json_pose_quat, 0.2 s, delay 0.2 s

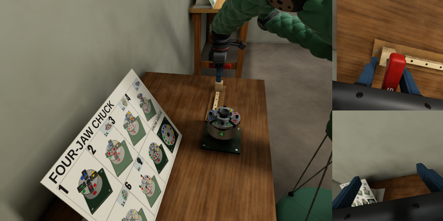R 551 -457 1307, 94 16 -29, 4 -93 -37, 110. L 534 -345 898, -3 2 -100, 25 97 1, 40. Camera 712 543 1416, 6 -79 -61, -100 -2 -8
{"right": {"position": [0.551, -0.457, 1.307], "rotation": [0.165, -0.799, 0.091, -0.570], "gripper": 0.110}, "left": {"position": [0.534, -0.345, 0.898], "rotation": [0.014, -0.128, -0.992, -0.008], "gripper": 0.040}}

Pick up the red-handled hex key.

{"right": {"rotation": [0.165, -0.799, 0.091, -0.571]}, "left": {"position": [0.534, -0.346, 0.898], "gripper": 0.000}}
